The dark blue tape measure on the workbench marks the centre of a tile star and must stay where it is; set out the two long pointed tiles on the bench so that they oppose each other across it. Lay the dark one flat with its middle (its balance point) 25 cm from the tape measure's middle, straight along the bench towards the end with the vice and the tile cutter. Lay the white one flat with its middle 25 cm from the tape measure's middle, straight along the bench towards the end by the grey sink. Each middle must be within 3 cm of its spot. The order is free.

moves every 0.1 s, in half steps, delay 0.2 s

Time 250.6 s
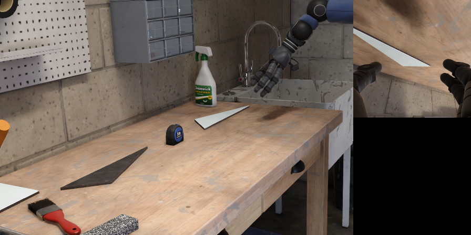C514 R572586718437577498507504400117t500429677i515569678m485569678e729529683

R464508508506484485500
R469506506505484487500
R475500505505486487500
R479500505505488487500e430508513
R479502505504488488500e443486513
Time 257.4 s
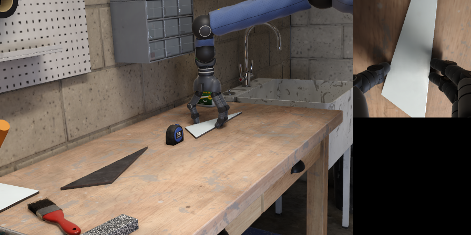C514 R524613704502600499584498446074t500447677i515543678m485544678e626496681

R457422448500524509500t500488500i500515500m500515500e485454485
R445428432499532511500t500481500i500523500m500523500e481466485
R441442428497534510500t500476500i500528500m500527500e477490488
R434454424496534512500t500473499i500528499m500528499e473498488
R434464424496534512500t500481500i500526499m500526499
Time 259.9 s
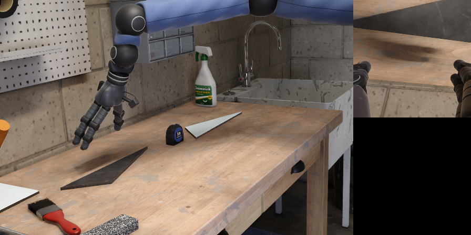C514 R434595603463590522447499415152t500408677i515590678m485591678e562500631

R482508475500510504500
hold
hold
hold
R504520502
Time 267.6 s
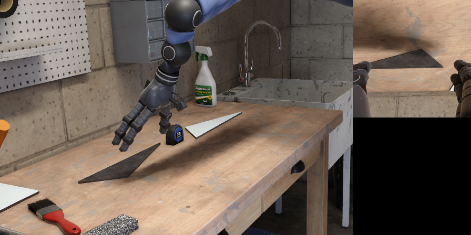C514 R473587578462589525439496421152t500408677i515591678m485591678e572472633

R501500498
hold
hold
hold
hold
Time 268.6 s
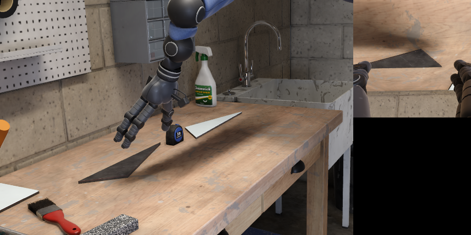C514 R473586578462589525439496421152t500408677i515591678m485591678e572470632

hold
hold
hold
hold
hold
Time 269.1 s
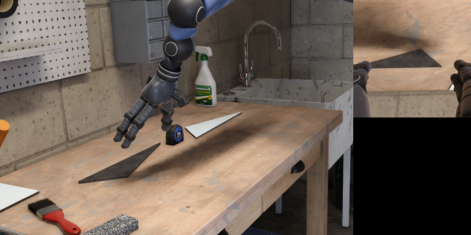C514 R473586578462589525439496421152t500408677i515591678m485591678e572470632

hold
hold
hold
hold
hold
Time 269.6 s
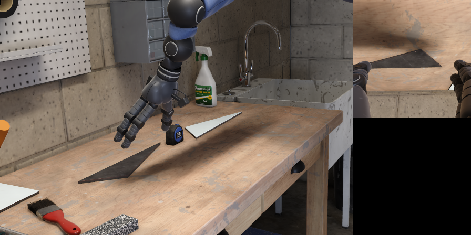C514 R473586578462589525439496421152t500408677i515591678m485591678e572470632

done
